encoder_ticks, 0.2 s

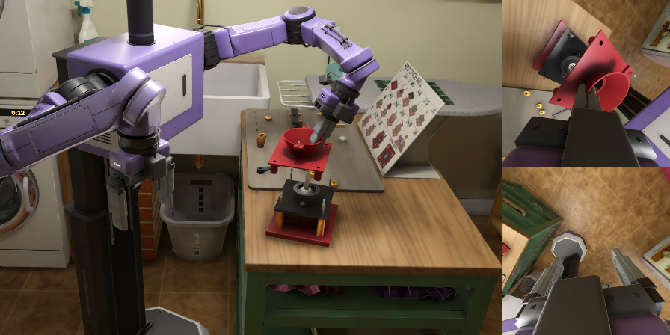R joints 148 97 60 122 -12 -157 109, 352 -413 309, 0 0 -100, -21 -98 0, 94. L joints 109 43 75 93 -18 -106 32, 475 139 248, -31 -28 -91, -68 -61 42, 6. Torso joints 825. Base. Camera 873 -1079 851, -38 79 -48, 89 45 4
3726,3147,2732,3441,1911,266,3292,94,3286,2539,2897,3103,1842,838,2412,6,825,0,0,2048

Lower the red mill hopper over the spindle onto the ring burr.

3725,3149,2735,3442,1915,262,3296,94,3279,2542,2900,3076,1859,820,2394,0,825,0,0,2048
